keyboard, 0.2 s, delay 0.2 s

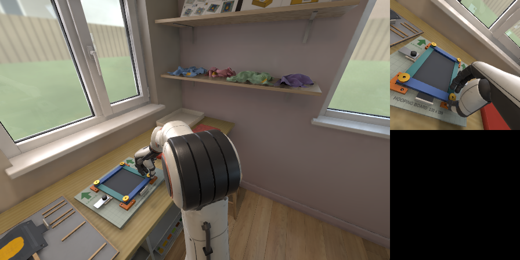R -249 587 580, 1 100 -1, -81 1 58, 32, tips 20 39 177, 34 92 178, 9 92 178, -14 57 93, -31 56 83. Base. Camera 1452, 0 49 87, 100 0 0

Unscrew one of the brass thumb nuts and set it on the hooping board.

> a2 s15 x5
